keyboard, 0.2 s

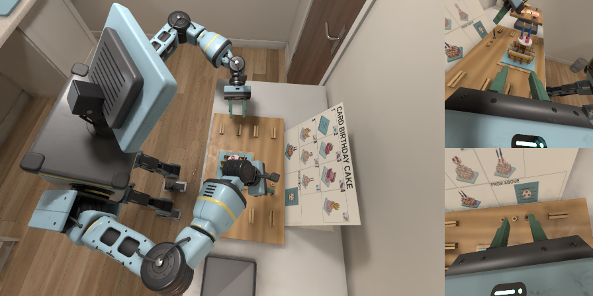R 156 772 201, 60 80 1, 1 0 -100, 40. L 44 758 495, -1 38 -92, -100 1 1, 44. Base. Camera 898, -2 91 41, 100 3 0

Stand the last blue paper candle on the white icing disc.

R> d15 f14 s9
